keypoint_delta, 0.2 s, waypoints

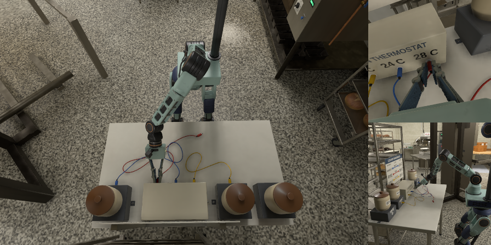R -155 1036 194, 1 63 -78, -100 0 -1, 13. Base. Camera 1092, -1 89 45, 100 2 0

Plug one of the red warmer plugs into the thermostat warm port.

R500499488488498499513498500 B500500500
